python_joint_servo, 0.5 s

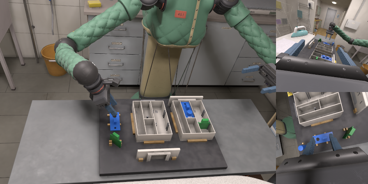R joints 38 57 -20 98 -86 100 -59, 747 -460 118, 2 51 -86, 100 -5 0, 48. L joints 49 40 -35 109 115 -47 140, 782 77 293, 17 -98 -7, -99 -17 1, 110. Torso joints 656. Camera 1408 -527 825, -72 17 -67, 13 98 11
right.servo_j([0.669, 0.992, -0.348, 1.718, -1.495, 1.750, -1.028])
right.gripper.move(0.048)
left.servo_j([0.857, 0.706, -0.617, 1.897, 2.001, -0.826, 2.436])
left.gripper.move(0.110)
torso.move(0.656)

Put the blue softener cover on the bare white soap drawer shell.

right.servo_j([0.684, 0.995, -0.394, 1.703, -1.503, 1.737, -1.064])
left.servo_j([0.856, 0.706, -0.617, 1.897, 2.001, -0.825, 2.435])
torso.move(0.657)
